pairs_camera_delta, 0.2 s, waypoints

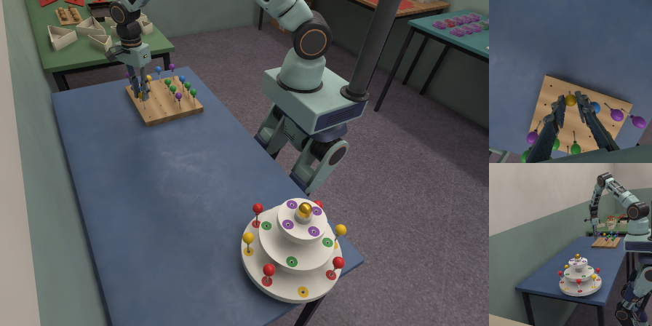R -376 -254 1086, -7 71 70, -90 -34 26, 24. Base. Camera 701, 7 -71 -70

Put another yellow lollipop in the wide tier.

position x=+3 y=-16 z=-19 rotation rx=+0.0 ry=+0.0 rz=+0.0 grip=-3 | base forward=+0 left=+0 turn_left=+0.0
